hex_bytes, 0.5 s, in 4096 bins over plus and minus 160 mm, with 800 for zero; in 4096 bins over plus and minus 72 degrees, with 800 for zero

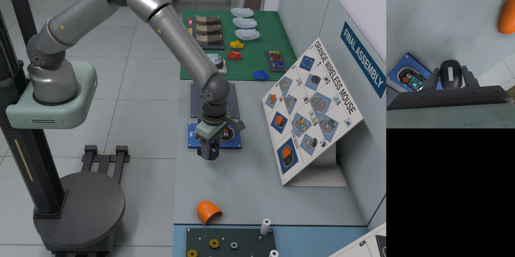R 73 780 787, 0 100 0, -60 0 -80, 52. Base. Camera 1648, 2 66 75, 100 -2 0

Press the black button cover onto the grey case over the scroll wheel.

6EF3037797FF80150F8CD800800800
